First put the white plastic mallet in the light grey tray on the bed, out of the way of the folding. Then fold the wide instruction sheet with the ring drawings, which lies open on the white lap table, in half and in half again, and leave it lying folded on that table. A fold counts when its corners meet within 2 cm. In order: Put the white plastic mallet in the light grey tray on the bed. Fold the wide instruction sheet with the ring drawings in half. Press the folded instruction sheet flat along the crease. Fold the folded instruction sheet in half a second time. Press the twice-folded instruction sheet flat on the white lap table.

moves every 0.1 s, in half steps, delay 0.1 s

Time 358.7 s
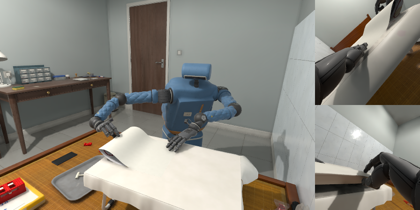C516 R449603454566554449516423438006t517530624i525561625m506544575r487540567e432581563 L533628463478595479568530567028t558397574i533357597m506347601r478356597e629587526

R511484500501508503500t500505500i500495500
Rt500505500i500494500
Rt500505500i500494500
Rt500506500i499494500
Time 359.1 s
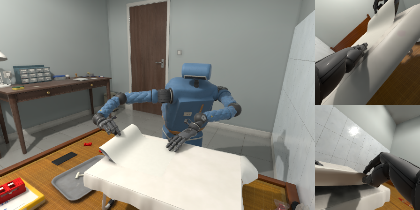C516 R450601454564556447514424437000t517535624i524556625m506544575r487540567e432580565 L533628463478595479568530567028t558397574i533357597m506347601r478356597e629587526

R501496503500500500500t500506500i499493499
Rt500506499i499493498
Rt500507499
Rt501506498 Lm500511511
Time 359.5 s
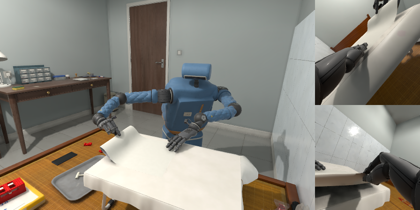C516 R450601454564556447514424437000t516538625i524552625m506544575r487540567e432581565 L533628463478595479568530567028t558397574i533357597m506347601r478356597e629587526

Rt501510497i499491497m500500498r500500498
Rm500500497r500500497
Rm500500497r500500497
Rm500500497r500500497 Lm500511512
R504496502m500500497r500500497
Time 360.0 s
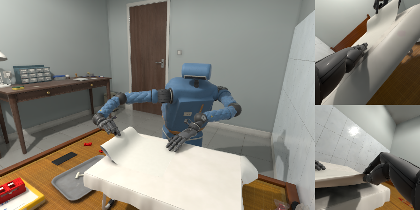C516 R450601454564556447514424437000t516537625i524551625m506544572r487540564e432581565 L533628463478595479568531567028t558397574i533357597m506347601r478356597e629587526

R507488499502500505500m500500497r500500497
R512480496505502513500m500500497r500501498
R521470496508502523500 Lm500510510
R526462494509500530500m500500498r500501499
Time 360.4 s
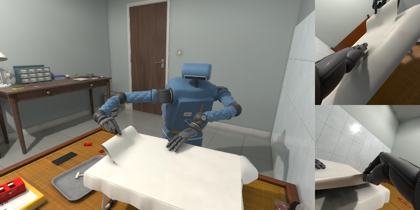C516 R452598453558564449521428434000t516537625i524551625m506544568r487541560e431578566 L533628463478595478568531566028t558397574i533357597m506348602r478356597e629587526

R529456492510500532500
R530454491512502535500
R532456490511502537500 Lm500510509
R533458488512502535500
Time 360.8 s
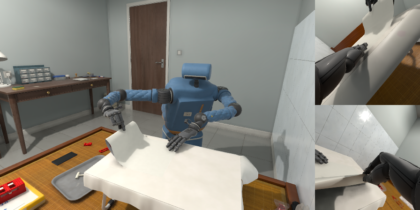C516 R457591451541579454536440428000t516537625i524551625m506544567r487542560e431574565 L533628463478595478568531566028t558397574i533357597m506348602r478356597e629587526

R535460488512502535500
R537464489511500537500 Lm500510509
R538470487511502537500
R540474486512502535500
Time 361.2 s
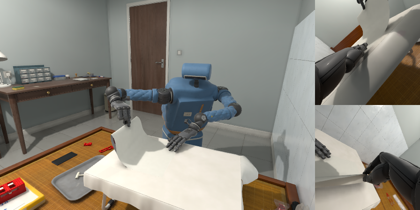C516 R465583448514592463551462423000t516538625i524551625m506544567r487542560e433571555 L533628463478595479568531567028t558397574i533357597m506347601r478356597e629587526

R542474487512502535500
R542474487511502537500 Lm500510511
R540478486511500537500e542512409
R540482486511500537500e546500415
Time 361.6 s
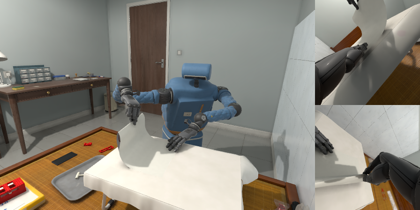C516 R474579444488595472558484420000t516538625i524551625m506544567r487542560e440575537 L533628463478595479568531567028t558397574i533357597m506347601r478356597e629587526

R542488487513500538500
R543494485513500536500
R543496485514500534500
R542498487513500536500
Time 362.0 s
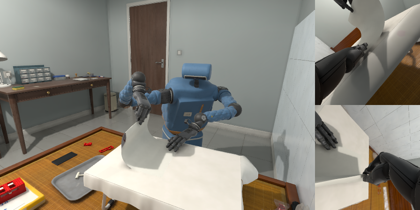C516 R482577441462591482559509419000t515538625i524551625m506544567r487542560e451573521 L533628463478595479568531566028t558397574i533357597m506347601r478356597e629587526

R543502485513500536500
R544504483513500536500
R545510484513500536500
R550516484514500534500
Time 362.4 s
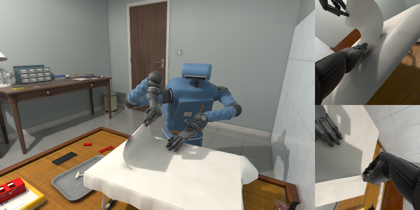C516 R491578437439579492553533422000t515538625i524551625m506544567r487542560e464570509 L533628463478595478568531566028t558397574i533357597m506347602r478356597e629587526

R550522484512500533500
R550526484513500531500
R548526483511500526500 L502494505
R545528484507500520500 L502478505
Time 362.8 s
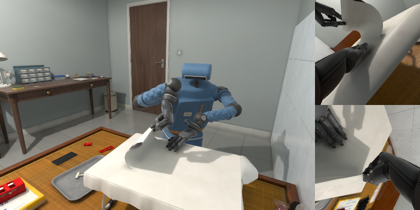C516 R500583434424564499544551426000t515538624i524551625m506544567r487542560e476569502 L533628463478595479568531567028t558397574i533357597m506347602r478356597e629587526

R542528487507500516500 L509464510m500509508e502472496
R539528490505498513500 L517456516m500505504
R536530491503498510500 L542462528m500496496
R532536491501500507500 L567476543501498498500m500492492
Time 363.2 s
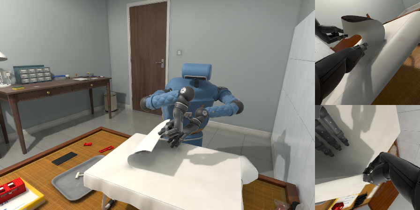C516 R508590430416555501538559429000t515538624i524551625m506544567r487542560e487570497 L536621465480596480569528567023t558397574i533357597m506357611r478356597e631582525

R529538492502500505500 L567476552m500492492
R524538495502500505500 L550466557502498501500m500495495e565484510
R519534497 L526452563m500497497
R514528497499500502500 L508440564
